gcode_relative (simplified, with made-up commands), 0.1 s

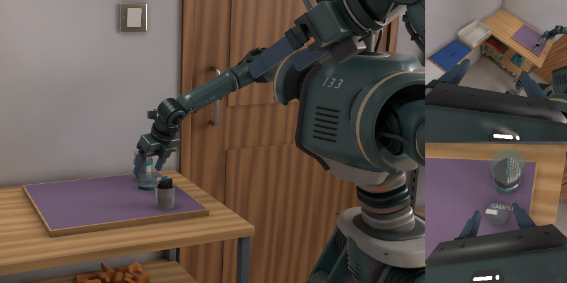R 383 -583 75, 24 -42 -88, -87 -49 0, 68. L 340 363 498, 53 -61 -59, -76 -65 -2, 110. Base. Camera 653 1216 608, -24 -94 -24, -97 24 3

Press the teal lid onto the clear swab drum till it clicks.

T1 G91 G1 X0.1 Y-0.1 Z-7.8 A0.0 B0.0 C0.0 S66.5
